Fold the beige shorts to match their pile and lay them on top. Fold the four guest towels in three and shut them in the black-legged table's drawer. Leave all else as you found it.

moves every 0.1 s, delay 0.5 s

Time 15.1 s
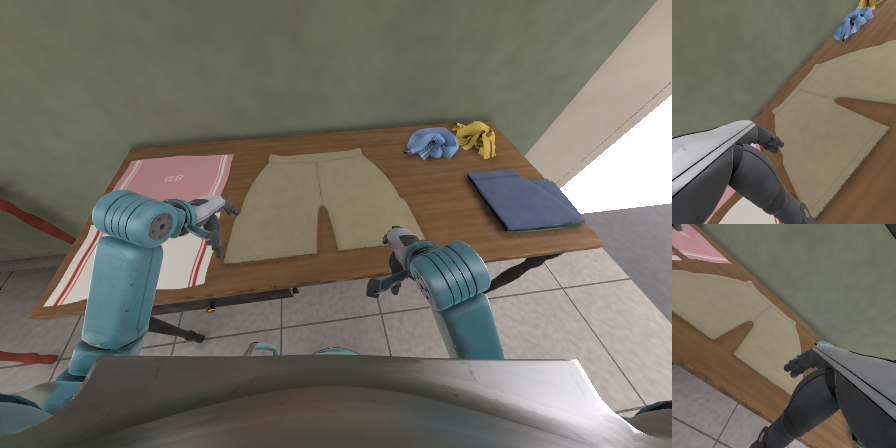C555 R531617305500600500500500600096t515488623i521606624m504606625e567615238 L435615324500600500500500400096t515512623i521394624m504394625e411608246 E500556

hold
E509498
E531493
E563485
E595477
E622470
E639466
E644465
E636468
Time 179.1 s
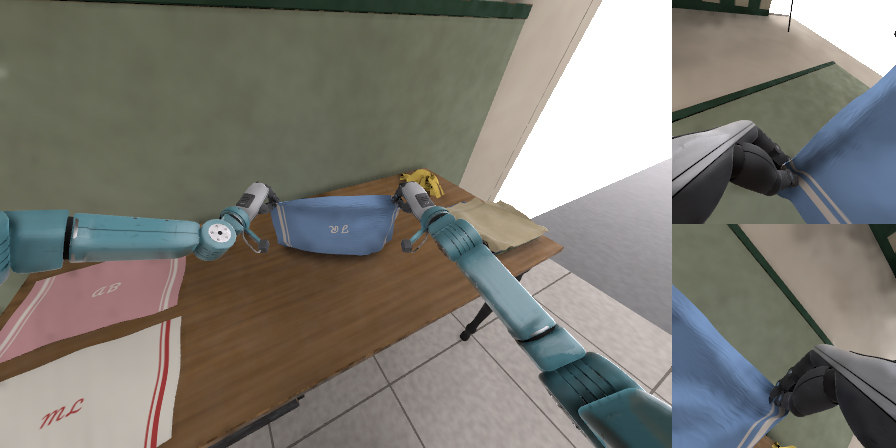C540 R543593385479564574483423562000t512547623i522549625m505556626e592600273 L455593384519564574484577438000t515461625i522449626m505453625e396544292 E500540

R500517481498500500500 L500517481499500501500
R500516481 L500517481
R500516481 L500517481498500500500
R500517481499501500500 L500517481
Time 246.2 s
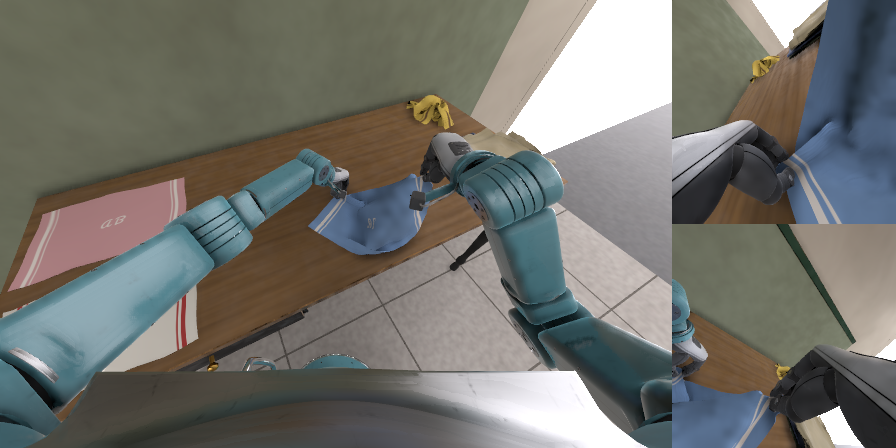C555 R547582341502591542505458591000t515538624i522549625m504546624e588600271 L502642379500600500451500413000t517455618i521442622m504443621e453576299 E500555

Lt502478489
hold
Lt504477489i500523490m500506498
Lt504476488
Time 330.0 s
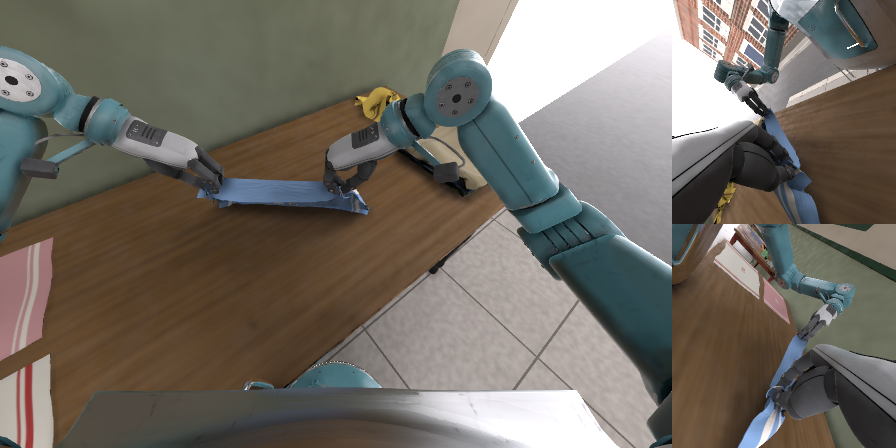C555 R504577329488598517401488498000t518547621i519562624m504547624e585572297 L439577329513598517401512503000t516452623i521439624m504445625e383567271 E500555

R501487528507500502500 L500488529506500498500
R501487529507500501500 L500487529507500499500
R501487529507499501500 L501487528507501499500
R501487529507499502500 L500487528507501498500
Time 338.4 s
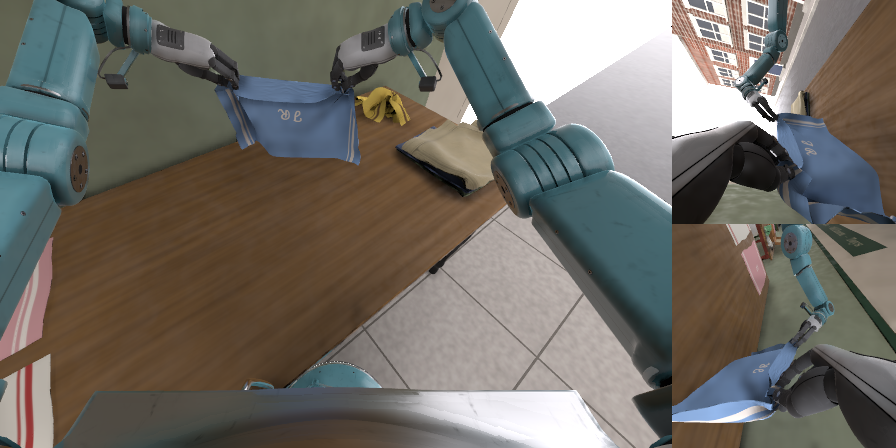C555 R505562387474579556403479485000t518549621i521563624m504543623e567554307 L440562388526579556404521516000t516452623i521439624m504445625e412547301 E500555

R500504482496501499500 L500504481496500501500
R500504481496501499500 L500504482496499501500
R499504481497500499500 L499504482497499501500
R499504482497500499500 L500504482497500501500
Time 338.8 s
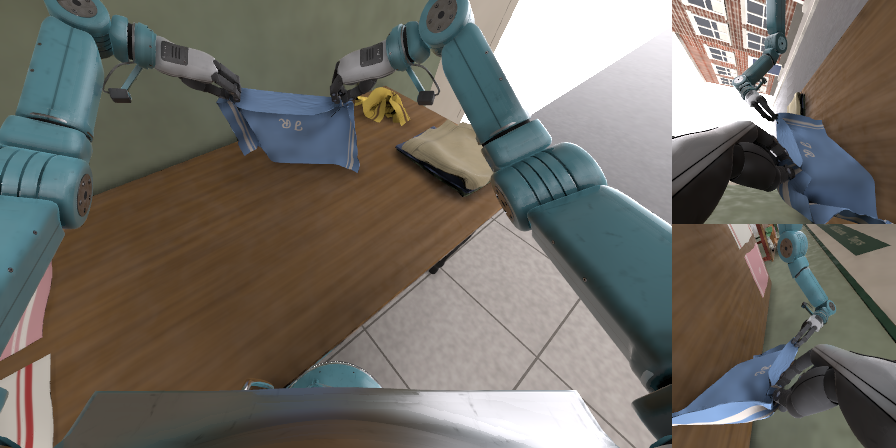C555 R504566381475581553403479487000t518549621i521563624m504543623e571559306 L440565382524581553403520514000t516452623i521439624m504445625e406554297 E500555

R499505482496501499500 L500504482496500501500
R499506482495501499500 L500506482495500501500
R500508483494500499500e508504497 L499508482494499501500
R500509483494500499500 L499509483494499501500
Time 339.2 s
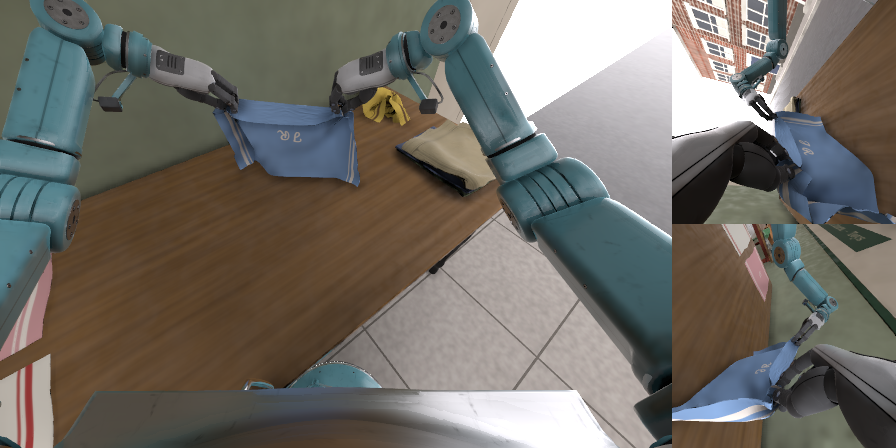C555 R504567373478584549403480489000t518549621i521563624m504543623e574563304 L440567374522584549403519512000t516452623i521439624m504445625e401560293 E500555

R500509483494500499500 L500509484494500501500
R499509483494500499500 L500509483494500501500
R499509484494500499500 L500509483494500501500
R499509483494501499500 L500509483494500501500
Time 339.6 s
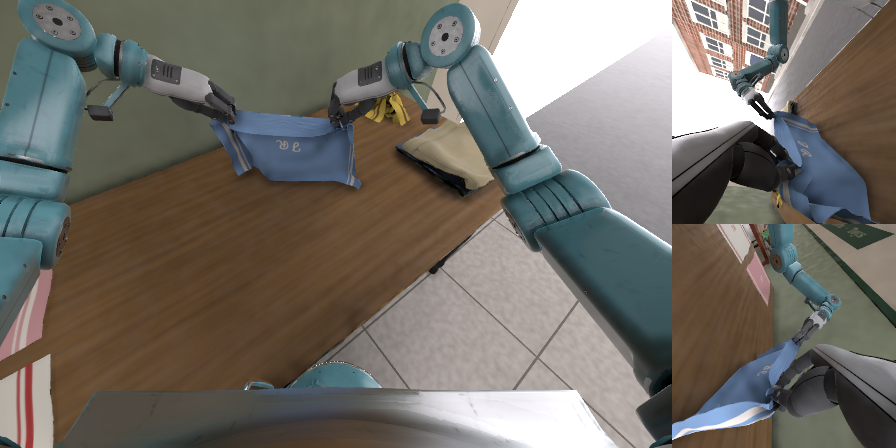C555 R504570366479587544402481491000t518549621i521563624m504543623e577566302 L440570366521587544402518510000t516452623i521439624m504445625e397563289 E500555

R500509483493501499500 L500509484494500501500
R500511483493500498500 L500511483493499502500
R499513483493500497500 L500513483493499503500
R499513483493500497500 L500513483493500503500
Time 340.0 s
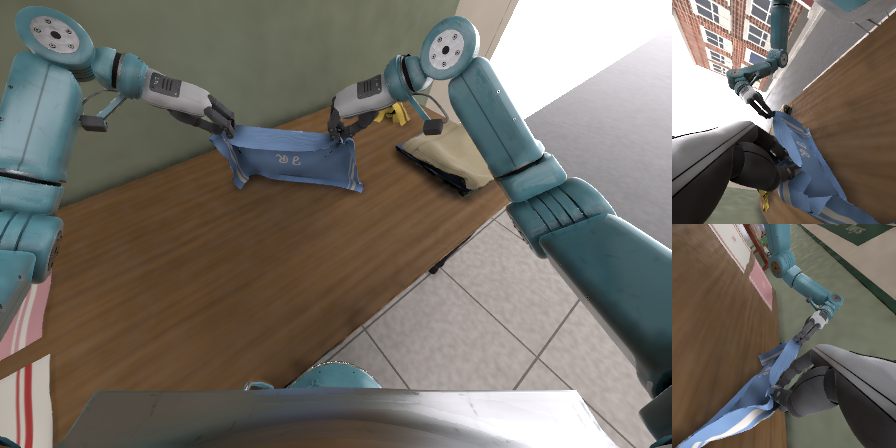C555 R504574358481591536402482493000t518549621i521563624m504543623e579568301 L439574359519591537402517508000t516452623i521439624m504445625e394566285 E500555

R500513483493500497500 L500513482493500503500
R500513483493500497500 L500513482493500503500
R499513482493500497500 L500513483493500503500
R499513482493501497500i499478491 L500513483493500503500
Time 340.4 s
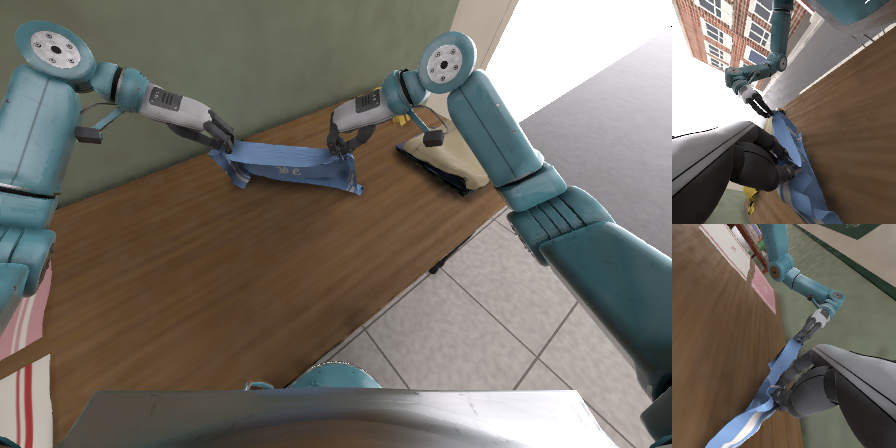C555 R504578351483595528401484495000t518549621i521563625m504543623e581571299 L439578351516594528401515505000t516452622i521439624m504445625e392568282 E500555

R499514482493501497500 L500514482493500503500
R499514483492500497500 L500514482493500503500
R499513483493500497500 L500513483493499503500
R499513483493500497500 L500513483493499503500
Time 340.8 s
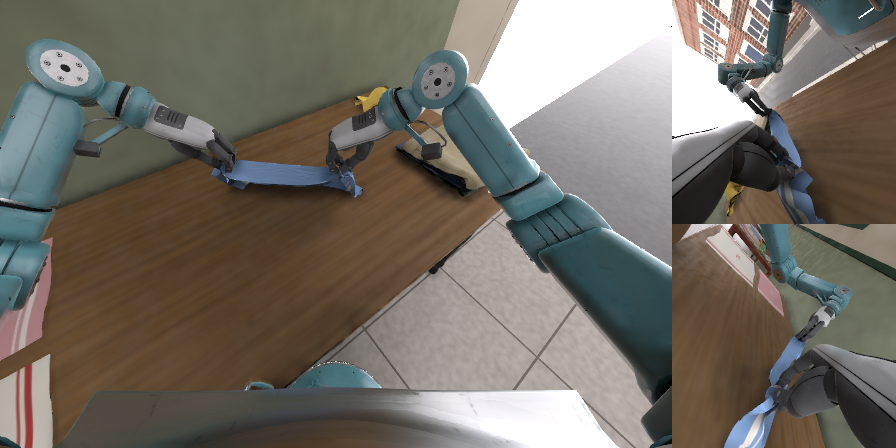C555 R504584343488598518401488497000t518549621i521563625m504543623e581573298 L439584344512597519401511504000t516451622i521439624m504445625e390569278 E500555

R500514483493500497500 L500514483493500503500
R499514483493500497500 L500514483493500503500
R499513482493501497500 L500513483493500503500
R499513482493501497500 L500513482493500503500
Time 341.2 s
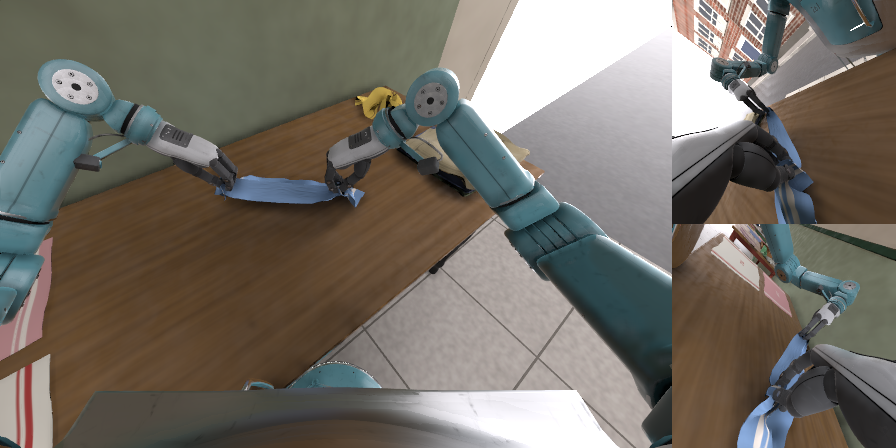C555 R504590335492599508400492499000t518549621i522563625m504543623e582576296 L439589336508599509400508503000t516451622i521439624m504445625e388571275 E500555

R500513483493500497500 L500513483493500503500e495500493
R500513485493500499500 L500513485493500502500
R500512487494500500500 L500512487494500501500
R500512488494500500500 L500512487494500500500
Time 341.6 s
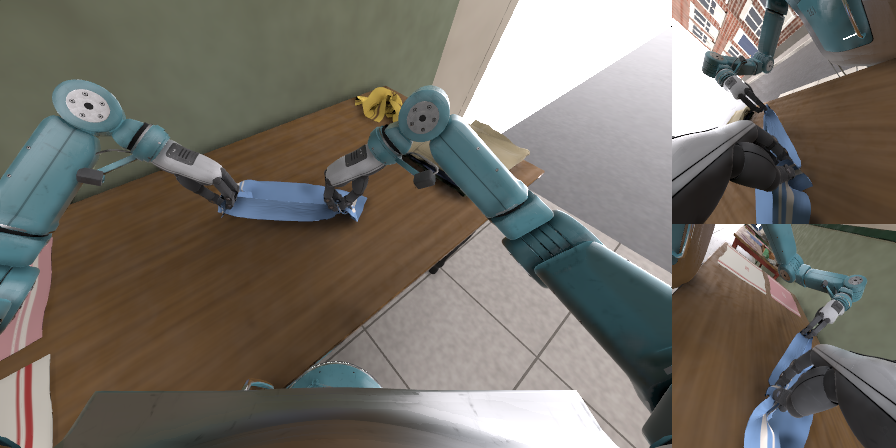C555 R504595327496600498400496500000t518549621i522563625m504543623e582579294 L439595328503600499400503501000t516451622i521439624m504445625e386573272 E500555

R500511488494500500500 L500511487494500500500
R500511488494500500500 L499511488494500500500
R500512487494500500500 L499511488494500500500
R500512487494500500500 L499511488494500500500
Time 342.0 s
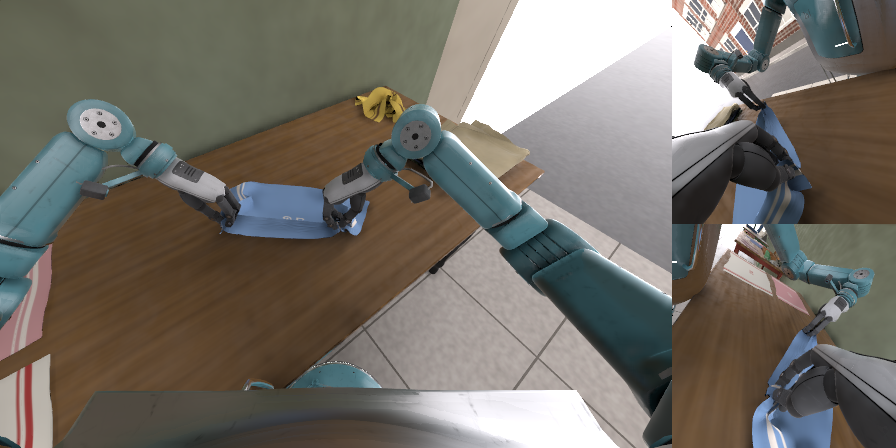C555 R504601320499599489400499500000t518550621i522563625m504543623e582582292 L439601321500599490400500501000t516451622i521439624m504445625e385573269 E500555

R500511488494500500500 L500511488494500500500
R500506493 L500507493
hold
hold
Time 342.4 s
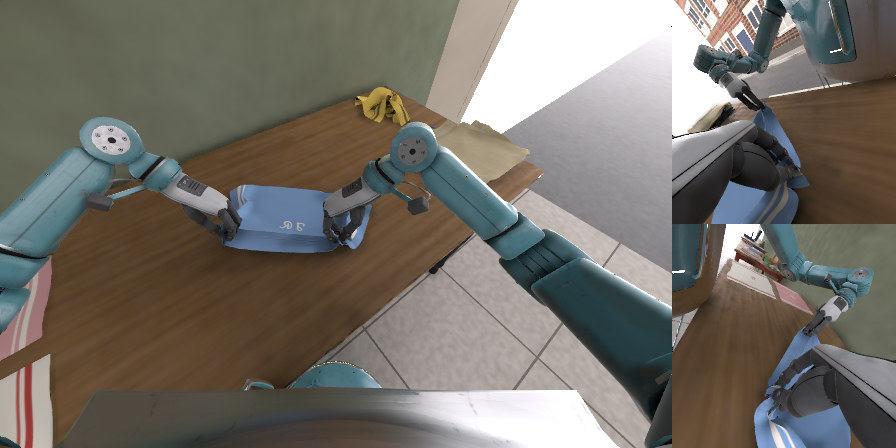C555 R504605315499598480400499500000t518550621i522563625m504543623e583585289 L439605315500598481400500501000t516451622i521438624m504445625e384575267 E500555

L500500500
hold
R500501499 L500501499
R500504497502500500500 L500504497502500500500
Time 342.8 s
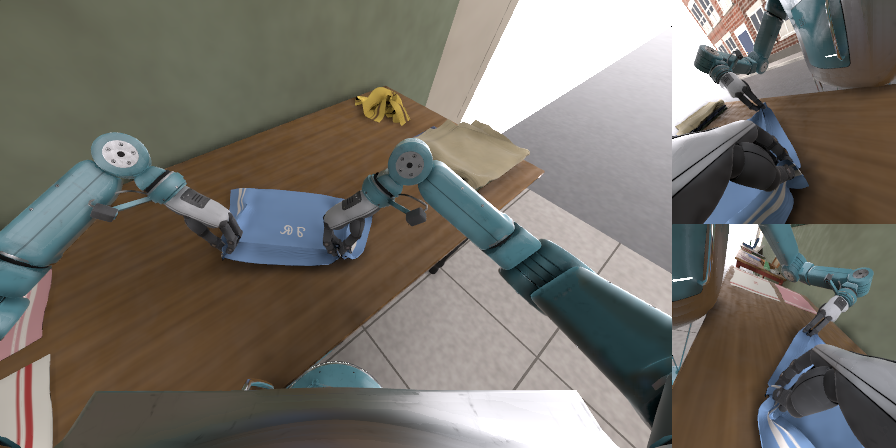C555 R504609311499597474400499501000t518550621i522563625m504543623e583587287 L439609311500597475400500501000t516451622i521438624m504445625e384576265 E500555

R500506495504500500500 L500506495503500500500
R500506495504500500500 L500506494504499500500
R500506495504500500500 L500506495504499500500
R500507495504500500500 L499506495504500500500
R500507495504500500500 L500507494504500500500
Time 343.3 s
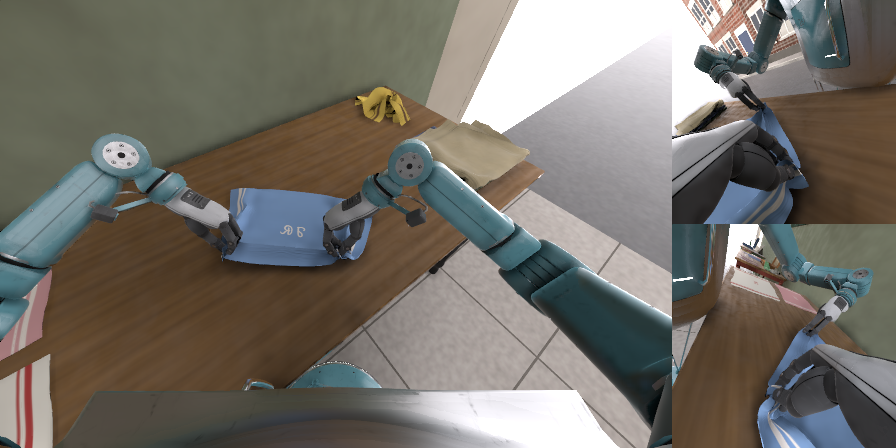C555 R504610310499597475400499501000t518550621i522563625m504543623e583588287 L439610311500597476400500501000t516451622i521438624m504445625e383576264 E500555

R500506495504500500500 L500507494504500500500
R500506495505500499500 L500507495505500500500
R500507496507500499500 L500507497507500500500
R500507497509500500500 L499506498509500500500
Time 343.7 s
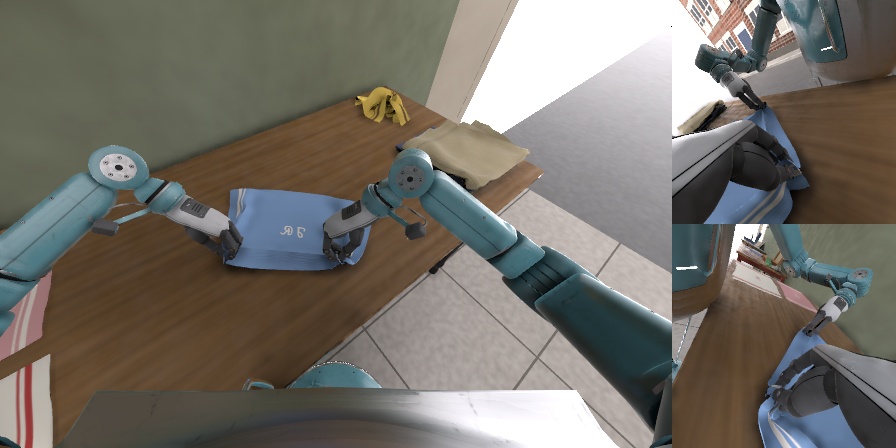C555 R504612308499598481400499501000t518550621i522563625m504543623e585589285 L439612309500598481400500500000t516451622i521438624m504445625e381576260 E500555

R500507498510500500500 L499506498509500499500
R500505498508500500500 L500505498507500499500
L500503499504500500500
L500501500
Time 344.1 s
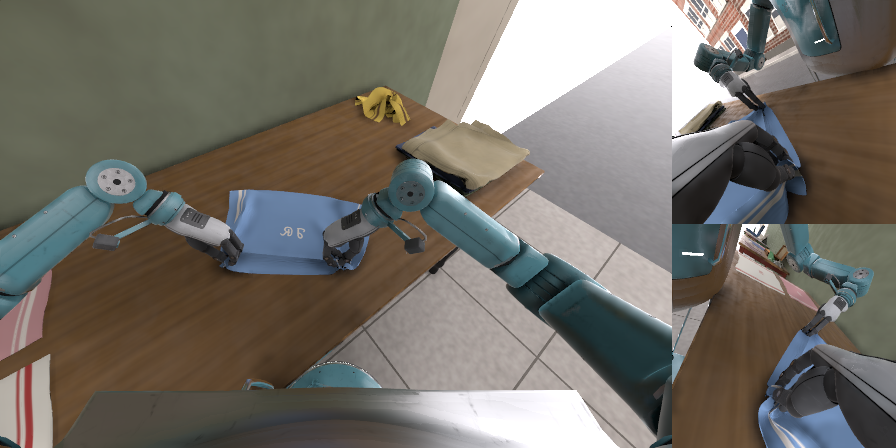C555 R504615307500599489400500501000t518550621i522563625m504543623e587591282 L439615307500599489400500500000t516451622i521438624m504445625e379576256 E500555

hold
hold
hold
R500501500
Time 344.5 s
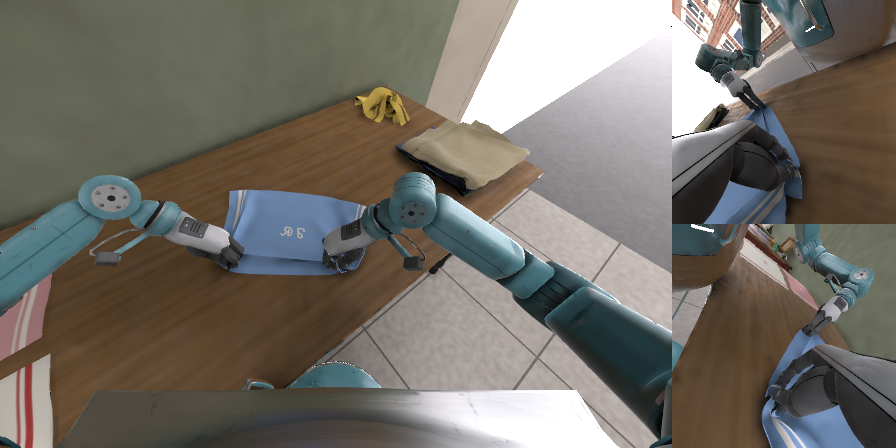C555 R504617306499600500400499501000t518550621i522563625m504543623e589592280 L439617307501600499400501500000t516451622i521439624m504445625e377575251 E500555

R500502500 L500501500
L500502500
L500502500
L500502500
R500501500
L500502500
R500502500 L500502500
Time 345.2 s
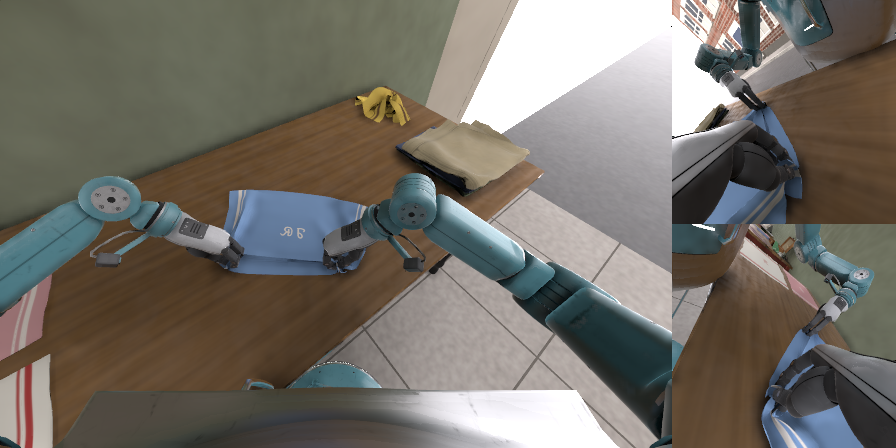C555 R504617306499600500400499501000t518550621i522563625m504543623e589592280 L439618307500600499400500500000t516451622i521439624m504445625e377575251 E500555

L500502500
hold
hold
Rt501525485i498479491m501493496 L499502500t504471482i499518493m501512494
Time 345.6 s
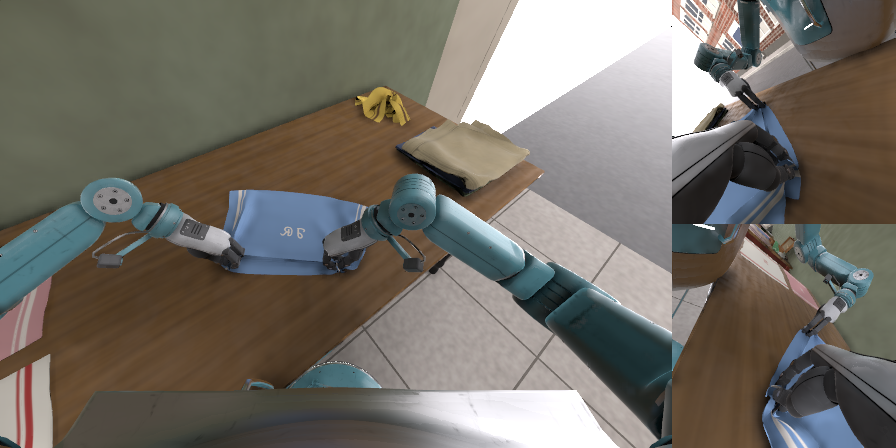C555 R504618306499600500400499501000t518550621i522563625m504543623e589592280 L439618307500600499400500500000t516451622i521438624m504445625e377575251 E500555

R502500500t499508495i499491497m500507501 L498502500t502489493i499506498m500500498
R503500500t497476504i500512501m499531504 L497502500t499522503i500485502m500484501
R504501500t497459504i500525501m500543503 L496502500t500539503i500472502m500472501
R503500500t496452503i500528500m500538501 L496501500t499545502i500470501m500466500
R503500501i500518500m501525498 L496502499t500536499i500475499m500471499
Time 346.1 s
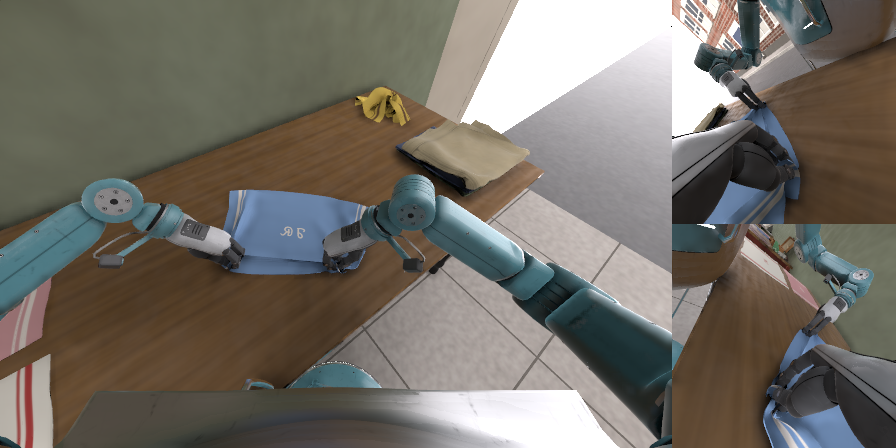C555 R504618306499600499400499501000t518550621i521563625m504543623e589592280 L439619307501600500400501500000t516451622i521439624m504445625e377575251 E500555

R503500501t499480498i500506500m501520497 L496503500t500525497i500490499m500479498
R503500500t499495500m500506500 L496502500t500517497i501500500m501487498
R503500500t500501501i500499500m500499501 L496502500i500505501m501493499
R503501500m499494501 L496501500t500489501i500508501m500504501
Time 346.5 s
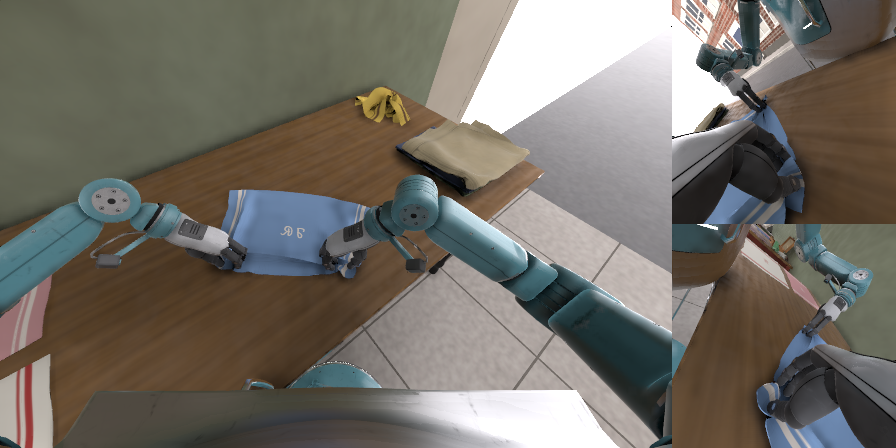C555 R505618306499600499400499501051t516517625i521585626m504580626e590592279 L438618307501600500400501500049t515481625i521415626m504420626e377574251 E500555

R504501500t500503500 L496501500t501469502i499516501m500514502
R504502500 L496501500t502456498i499524500m500518501
R503502500 L496502500t502461494i499523498m500516499
R503503500 L496503500t502477494i500516497m500513498
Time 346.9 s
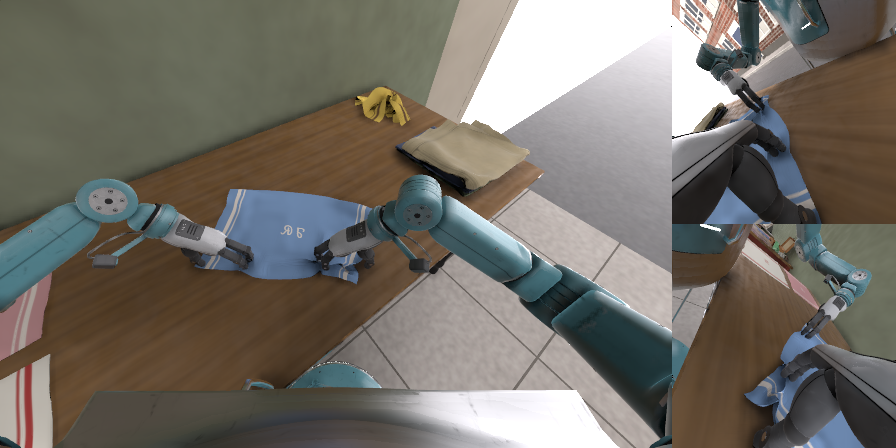C555 R506618306499600499400499501077t515500624i521591626m504594625e591592279 L437619307501600499400501500089t515507622i521406625m505399623e376574250 E500555

R504503500 L495502500t499520502i501494499m499502500
R504502500m501497501 L495501500t498533504i501483500m499493501
R504502500500500499500 L496501500t498533504i501475500m500487502
R505502500 L497502500t499520501i501480499
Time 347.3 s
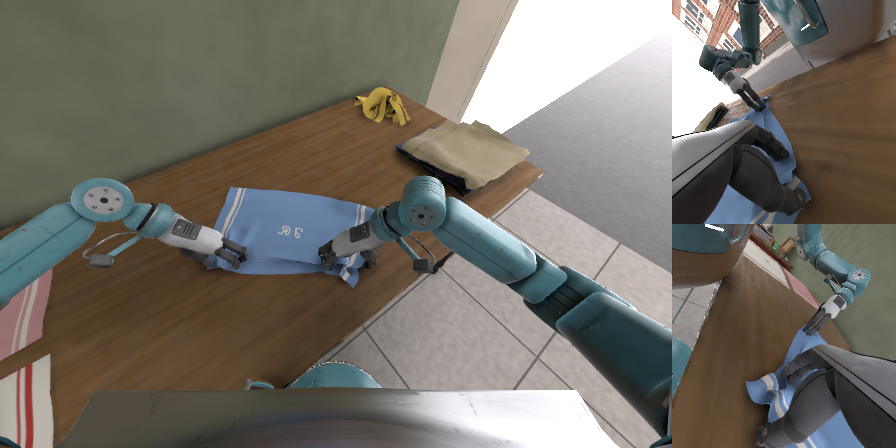C555 R508618306499600500400499501073t515503624i521591626m504591625e592592278 L435618307501600500400501500031t516467622i520425626m505417625e376573250 E500555

R505503500m500496501 L496502500t500513500i500490499m500494500
R504503500 L496502500t500508499i500502500m500496500
R504502500 L496502500i500507501m500497500
R505503500m500495500 L496501500i500506501
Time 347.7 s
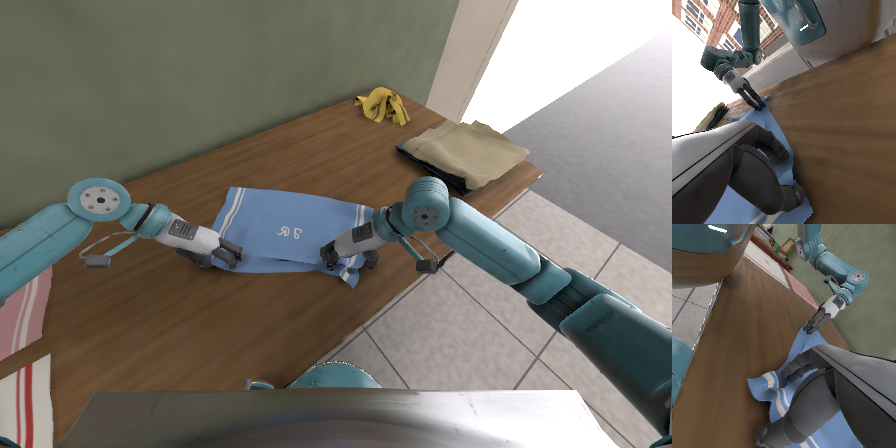C555 R509619306499600500400499500073t515503624i521591626m504592625e594592277 L434619307501600499400501500059t515488624i521412625m504415625e375572249 E500555

R505503500 L496501500t501501500
R505503500m500494500 L497502500t500497501
R505502501m500494500 L496502500t500496501m500503501
R505502501 L496501500t500495501
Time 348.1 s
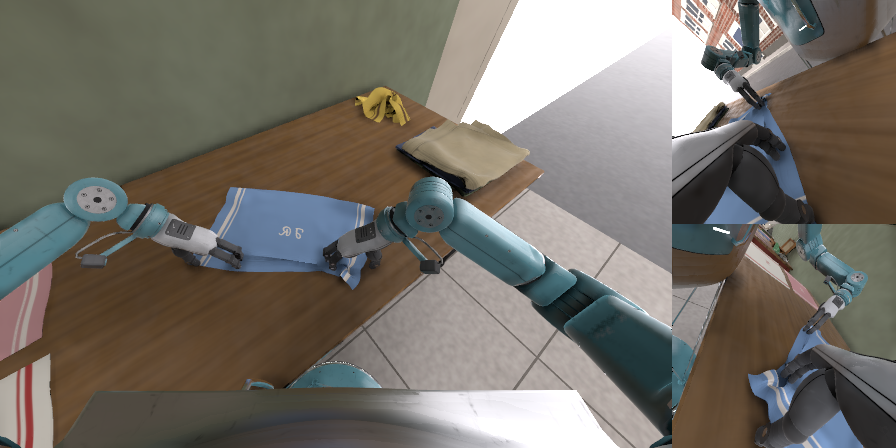C555 R510618306498600500400498500073t515503624i521591626m504592626e595591277 L432619307501600500400501500078t515500624i521406625m504408625e375572249 E500555

R505503500m500493500 L496502500t500496500m500505501
L497502500m500507500
Lm500507500
Rm500491500 Lm500508500
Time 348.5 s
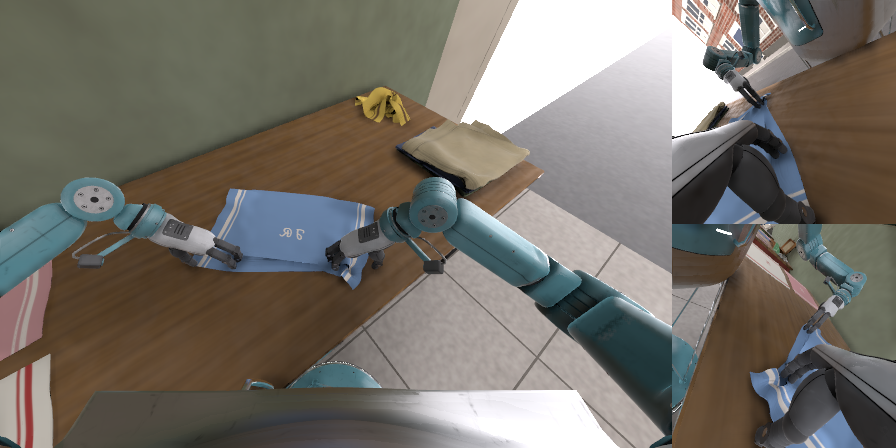C555 R512618306498600500400498500073t515503624i521591626m504592626e596591276 L431619307501600500400501500077t515499624i521409625m504405625e374571248 E500555

Rm500491499
Lm500508500
R502497501m500490499 L499497500
R502489501 L499489500m500508500
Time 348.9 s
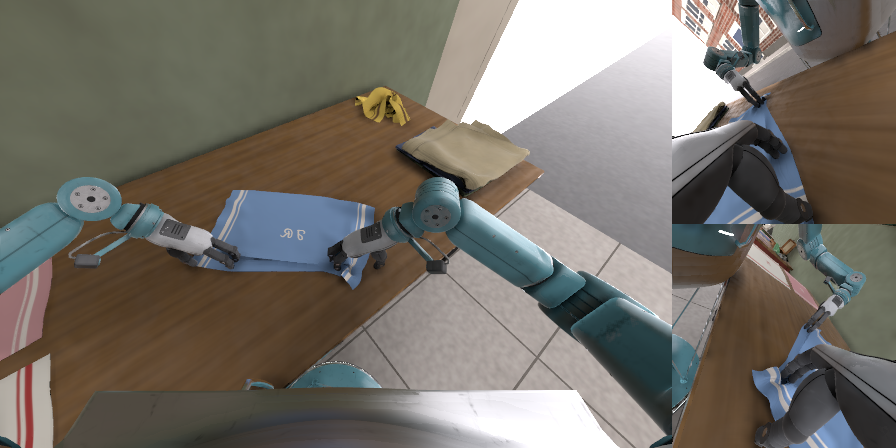C555 R512619306498600500400498500073t515503624i521591626m504593626e597591276 L430618307501600500400501500073t515496624i521409625m504407625e374571248 E500555

R501482500m500497500 L500482500t500501500m500502500
R500480500m500505501 L500480500m500497500
R499480500m500506501 L500480500m500495500
R499480500m500505500 L500480501
R503482502500504500500 L498482502500496499500
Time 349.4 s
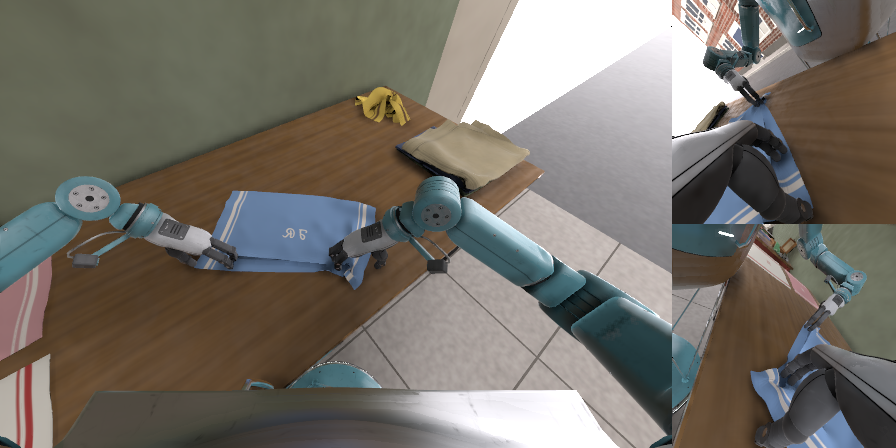C555 R513617306499600500400499500069t515503624i521591626m504584625e597590276 L430617307500600499400500500069t515496624i521409625m504414625e374570248 E500555

R509486505501511501500 L494486505501490498500
R513488507501516502500 L491488507501485498500
R513489507501517503500 L490489508501484498500
R513489508501517502500 L490489508502484498500
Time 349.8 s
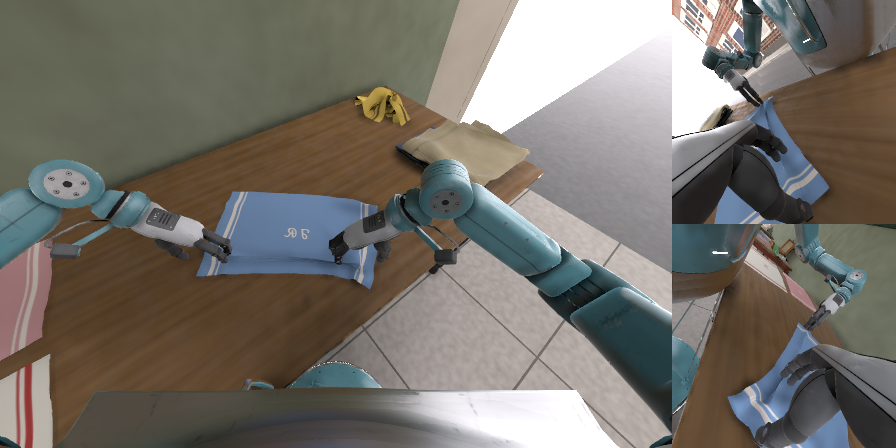C555 R513608306500600500400500501072t515503624i521591626m504589625e596587280 L430608307500600500400500500071t515496624i521409625m504411625e373567249 E500555

R513489508501517502500 L490489508502484498500
R513489507502517502500 L490488508501484497500
R513489507502517502500 L490489508501484497500
R513489508501517502500 L490489508502484498500
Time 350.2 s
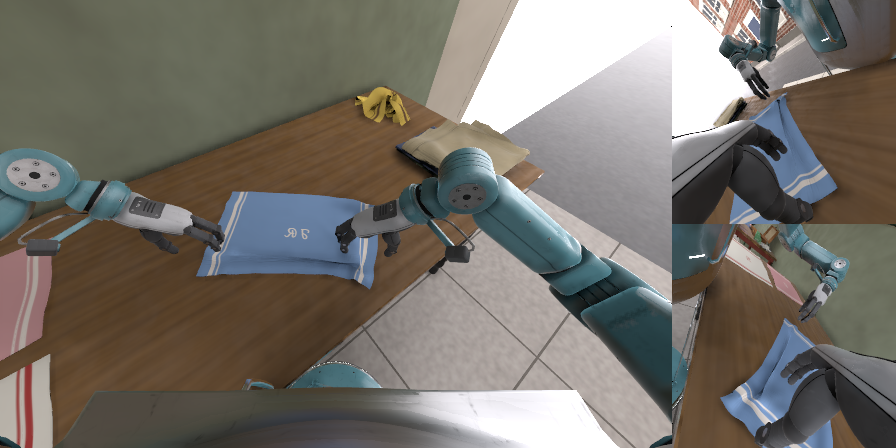C555 R517603309497600501402497520072t515503624i521591626m504590625e601586278 L427602310503600501402503482072t515496624i521409625m504410625e370561245 E500555

R513489508501517502500 L490489508502485498500
R513489507501517502500 L491488508501485498500
R513489507502517502500 L491488508501484498500
R513489508502518502500 L490489508502484497500
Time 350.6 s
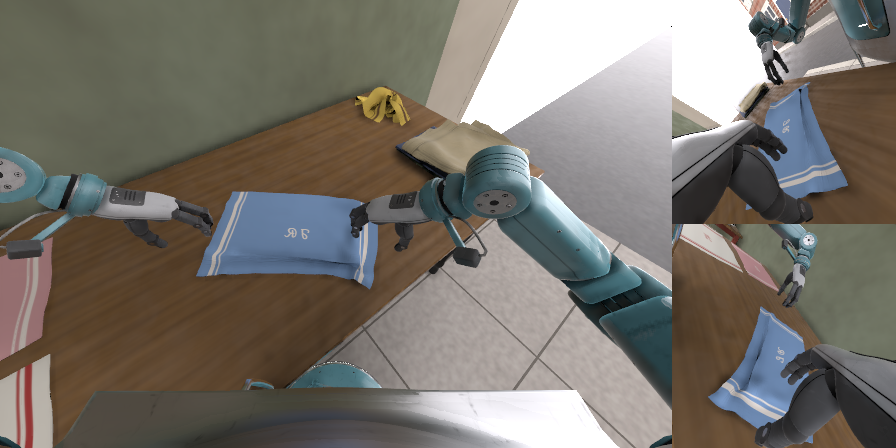C555 R523598312495600505410493544072t515503624i521591626m504590625e605585275 L423598313506600504409507460072t515496624i521409625m504410625e367551240 E500555

R512489507501517502500 L489489508502484497500
R512488507501517502500 L490489508502484498500
R513488508501517501500 L490488508501484498500
R513489508502517501500 L490489508501485498500
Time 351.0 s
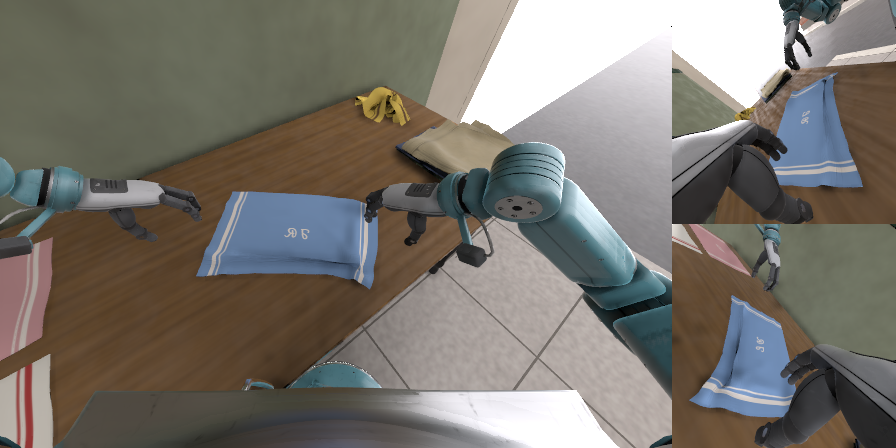C555 R528593316493599508424489564072t515503624i521591626m504590625e608584273 L419593316507599507420510440072t515496624i521409625m504410625e366529238 E500555

R512489507502517502500 L491489508502485498500
R509492505501513502500 L494492505501488498500
R504496502 L497496503
R501499501 L499499501
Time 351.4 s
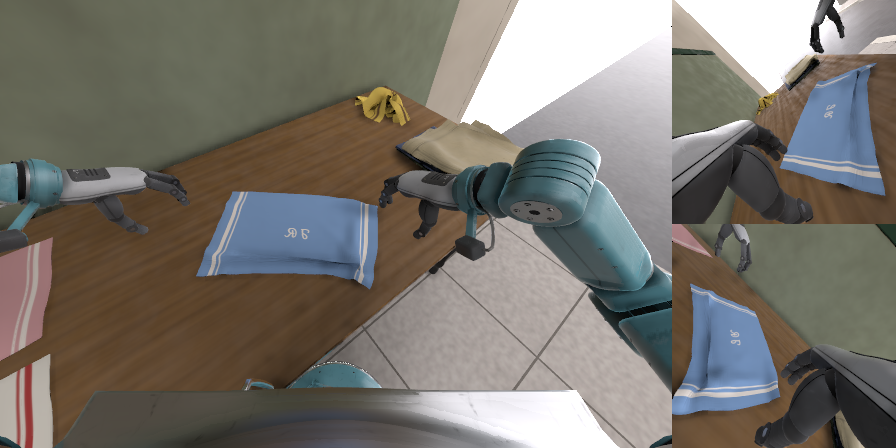C555 R533588319493599511443486581072t515503624i521591626m504590625e609583273 L414588320508599512437514424072t515496624i521409625m504410625e368518236 E500555

hold
hold
R500500500
B495500503
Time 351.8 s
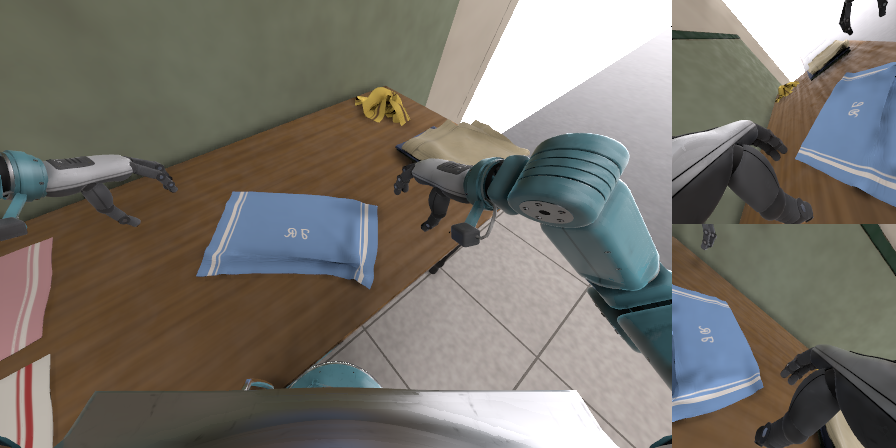C555 R537585321492599514459484590072t515503624i521591626m504590625e608582274 L411585322509599514451517415072t515496624i521409625m504410625e371509236 E500555

B487500509
B479500515
B471500520
B463501525
B456500530
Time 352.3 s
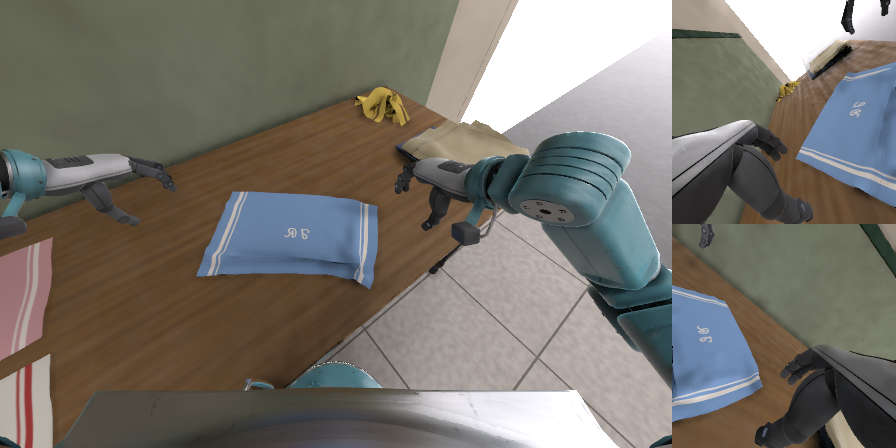C555 R537585321493599514459484590072t515503624i521591626m504590625e608582274 L411584322509599514450517415072t515496624i521409625m504410625e371510235 E500555

B450500535
B444499538
B440499541
B436499544
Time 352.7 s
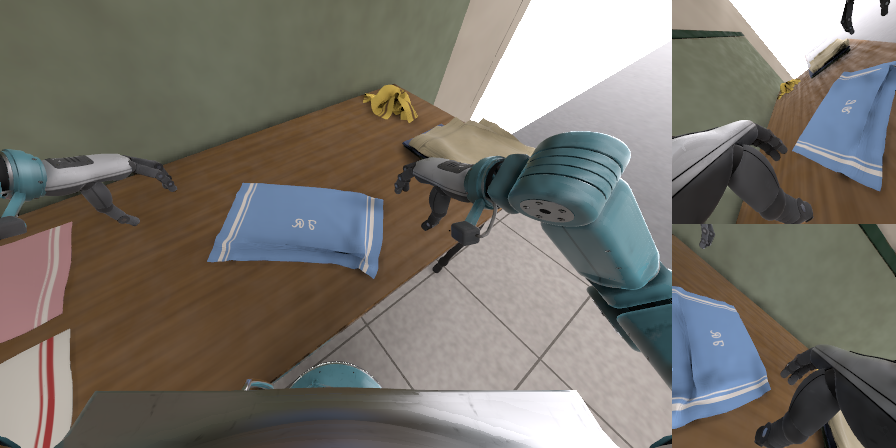C555 R537585321493599514459484590072t515503624i521591626m504590625e607582272 L411585322509599514450517415072t515496624i521409625m504410625e371510231 E500555

B433499547
B431499548
B430498548
B430498548
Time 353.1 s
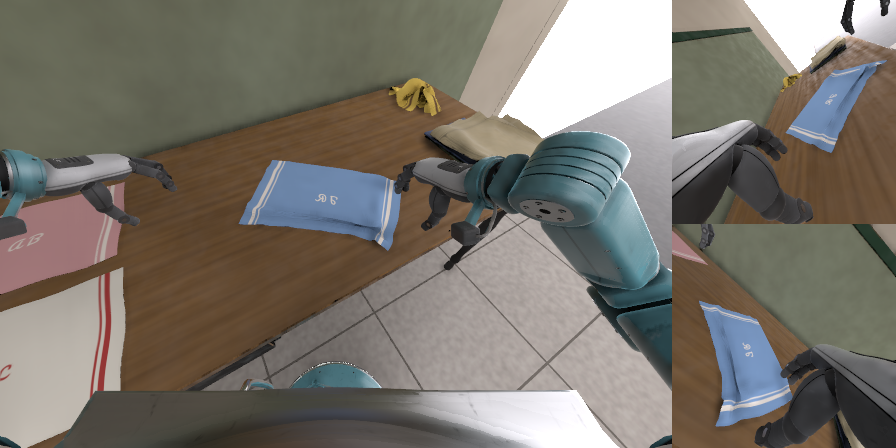C555 R537585321493599514459484590072t515503624i521591626m504590625e607582272 L412585322509599514450517415072t515496624i521409625m504410625e371510230 E500555

B431499548
B434499546
B437499544
B440499541
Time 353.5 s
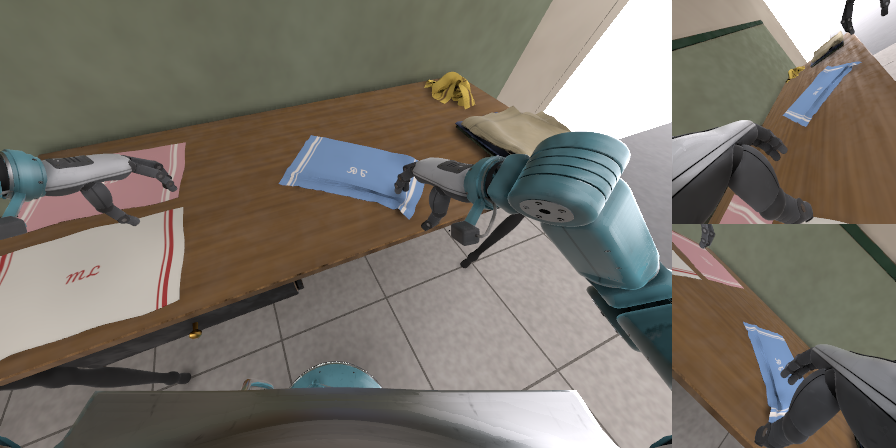C555 R537585321493599514459484590072t515503624i521591626m504590625e607582272 L412585322509599514450517415072t515496624i521409625m504410625e371510229 E500555

B445499538
B451500534
B458500530
L500501501 B465500524
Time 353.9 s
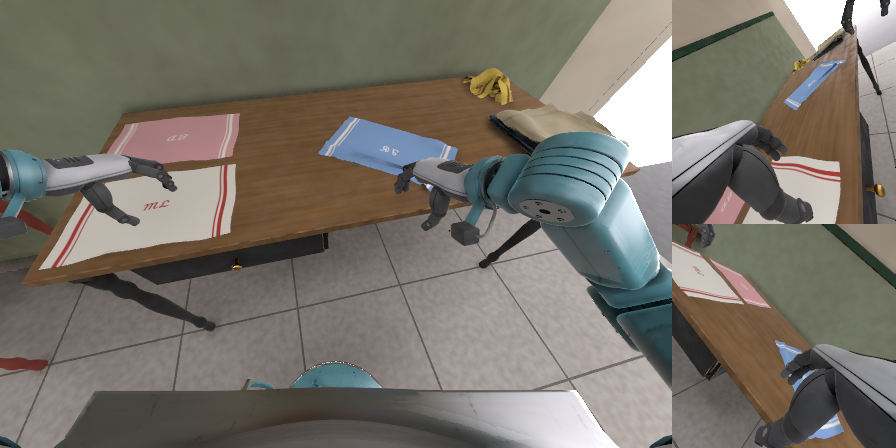C555 R537585322493599514459484590072t515503624i521591626m504590625e607582273 L412585322509599515450517415072t515496624i521409625m504410625e371510230 E500555

B472500519
B480500514
B488500508
hold
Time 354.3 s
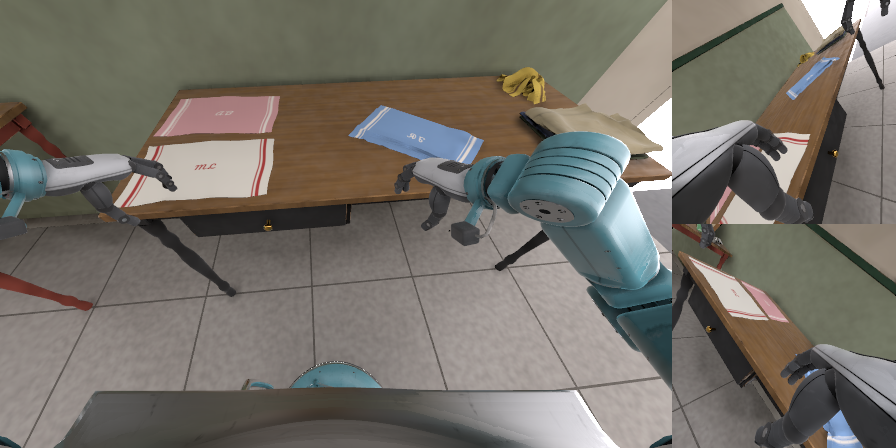C555 R537585322493599514459484590072t515503624i521591626m504590625e607582273 L412584322509599515450517415072t515496624i521409625m504410625e371510232 E500555

hold
hold
hold
hold
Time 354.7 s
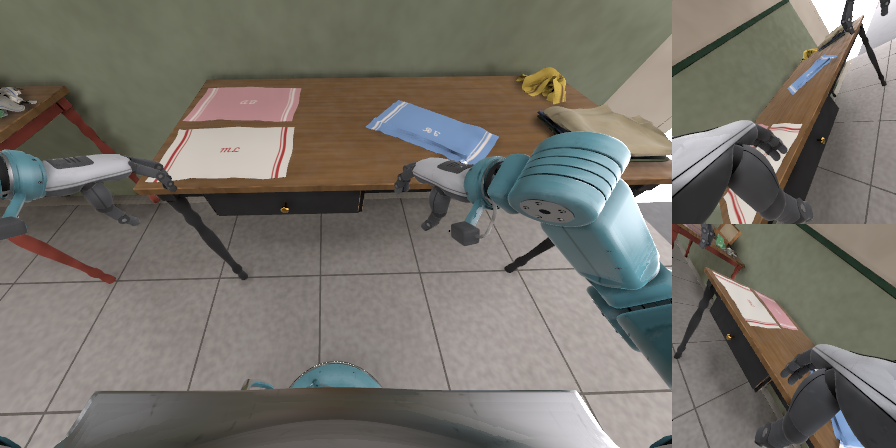C555 R537585322493599515459484590072t515503624i521591626m504590625e608582274 L411584322509599515450517415072t515496624i521409625m504410625e371510235 E500555

hold
Le497508498
Le493517494
Le492520493
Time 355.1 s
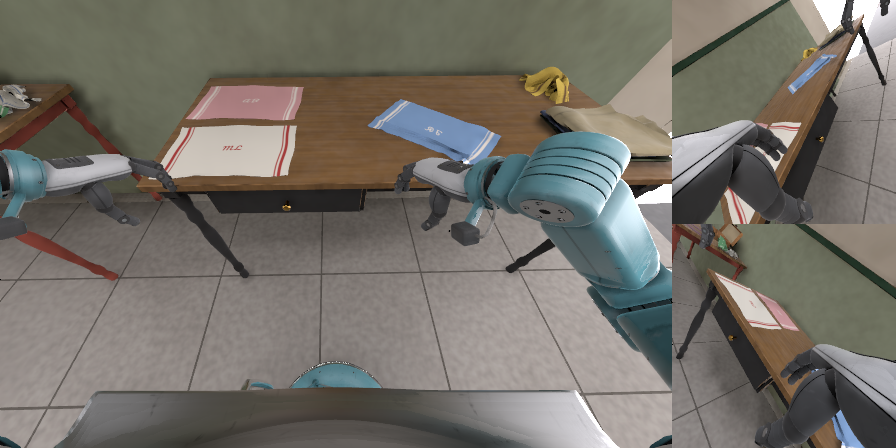C555 R537585321493599514459484590072t515503624i521591626m504590625e608582274 L411585322509599514450517415072t515496624i521409625m504410625e371510235 E500555

L501502501501501501500t500497500i500503500m500503500e493520496
L509510505504504504500t500495500i500506500m500505500e493524503
L518518509508508507500t500495500m500505500
L523523512511510508500t500495500i500506500m500505500
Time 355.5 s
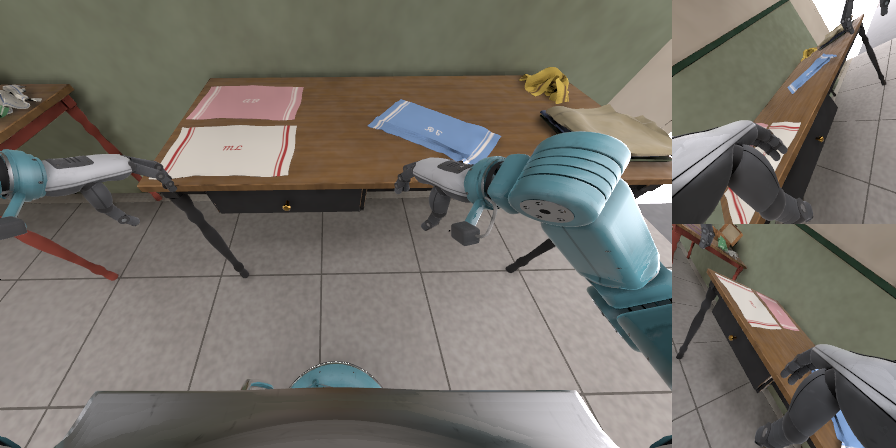C555 R537585321493599514459484590072t515503624i521591626m504590625e608582274 L411585322509599514450517415072t515496624i521409625m504410625e370513234 E500555

L523523512512511508500t500496500i500503500m500501500
L522523512512510508500t501484499i499510500m500505499e500586504
L521523512511510509500t500497500i500502500m500502500
L522523513511510509500t500502500i500499500m500501500
